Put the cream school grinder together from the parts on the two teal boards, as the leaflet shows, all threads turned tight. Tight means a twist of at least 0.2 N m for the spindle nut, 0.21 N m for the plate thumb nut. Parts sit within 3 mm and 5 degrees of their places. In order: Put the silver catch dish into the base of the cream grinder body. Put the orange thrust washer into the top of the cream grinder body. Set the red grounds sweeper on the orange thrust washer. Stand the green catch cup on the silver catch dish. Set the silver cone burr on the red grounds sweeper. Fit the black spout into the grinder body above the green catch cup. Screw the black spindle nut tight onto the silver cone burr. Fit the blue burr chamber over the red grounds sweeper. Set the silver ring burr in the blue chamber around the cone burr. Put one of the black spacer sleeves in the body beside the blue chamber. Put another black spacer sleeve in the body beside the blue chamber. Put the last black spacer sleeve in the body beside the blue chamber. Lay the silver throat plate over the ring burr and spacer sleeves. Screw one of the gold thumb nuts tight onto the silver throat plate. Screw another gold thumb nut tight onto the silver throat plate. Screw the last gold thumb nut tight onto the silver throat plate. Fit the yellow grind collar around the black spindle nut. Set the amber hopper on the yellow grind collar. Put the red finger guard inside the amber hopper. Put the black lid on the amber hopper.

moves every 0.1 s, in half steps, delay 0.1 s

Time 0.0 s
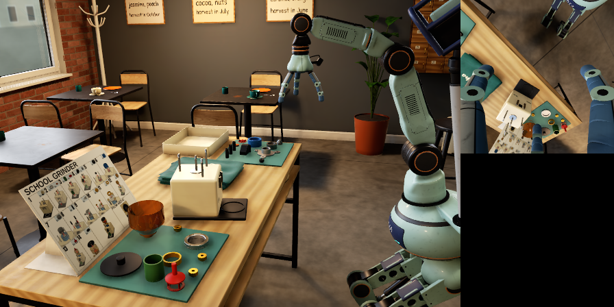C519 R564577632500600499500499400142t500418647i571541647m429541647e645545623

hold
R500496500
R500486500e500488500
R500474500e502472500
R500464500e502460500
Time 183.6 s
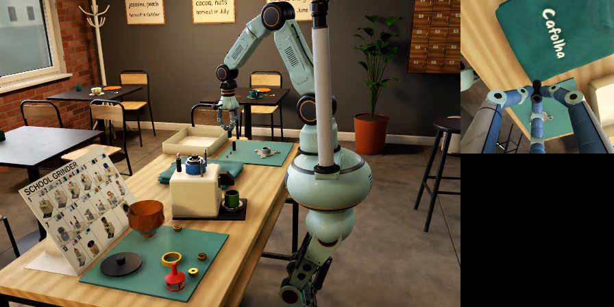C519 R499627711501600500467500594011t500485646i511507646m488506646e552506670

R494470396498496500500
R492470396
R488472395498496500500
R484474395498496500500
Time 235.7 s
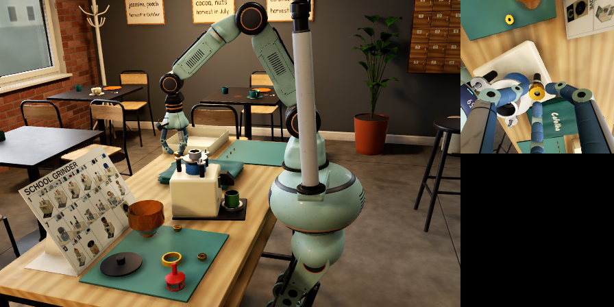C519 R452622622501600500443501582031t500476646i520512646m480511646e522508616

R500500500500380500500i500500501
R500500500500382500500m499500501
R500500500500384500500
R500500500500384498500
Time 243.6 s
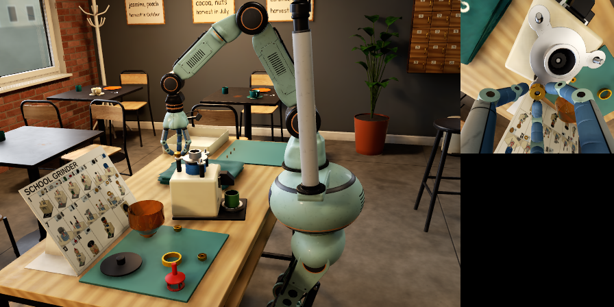C519 R452622622500600499504499400031t500476646i521511647m480511646e522508616

R500500500500382500500
R500500500500384500500
R500500500500390500500t500504500i495498500m504498500
R500502500500430500500
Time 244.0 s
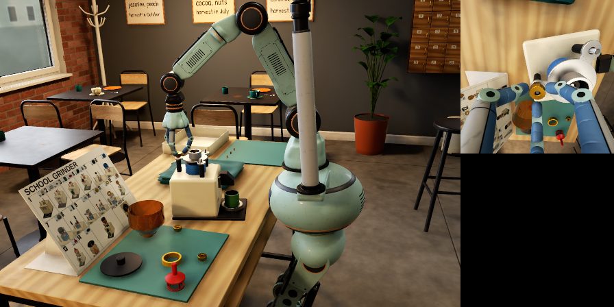C519 R452622622500600499580499439031t500476646i521511647m480511646e522508616

R500504500
Rt500504500i496498500m504498500
R500502500500500502500t500504501i500500499m500500501
Rt500501500m499501500
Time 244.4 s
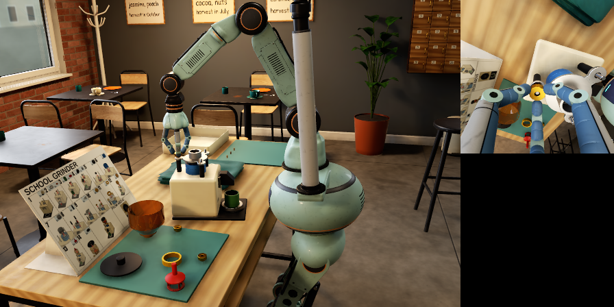C519 R452623622500600499594499467023t500481646i517510647m483510647e522508616

R500502500500500500500t500503498i493496497m507496497
R500502500500508498500t500508496i486492494m513493493
R500500500500550500500t500510495i484491493m515492492
R500502500500594500500t500507496i488494494m512494494
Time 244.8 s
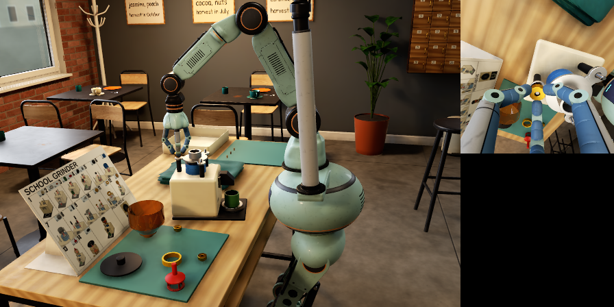C519 R452623622500600499594499465021t500482646i516509646m484509646e522508616

R500502500500614500500t500502499i493498497m505498498
R498506500500618500500i494499498m504498499
R498506500500618500500t500500501i493498498m505497498
R498506500500620500500t500501500i492498497m506496497
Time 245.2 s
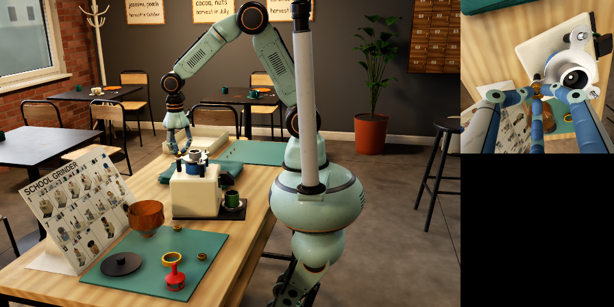C519 R452622622500600499532500405014t500486644i515506645m486508645e522508616

R498506500500622500500i491497496m507496496
R498506500500620500500t500502499i490496495m508495496
R498506502500618500500t500503498i489496494m509494495
R500506502500618500500t500504498i488495494m510494495
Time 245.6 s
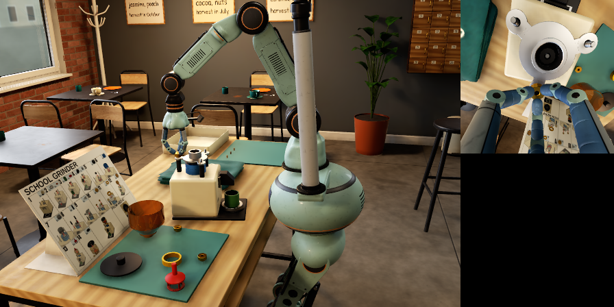C519 R452622622500600500455500411014t500486644i515506645m487508645e522508615

R500506502500618500500t500505498i486495493m511493494
R500506502500618500500t500506498i485494493m512493494
R500506502500618500500t500506497m513492493
R500506500500618500500
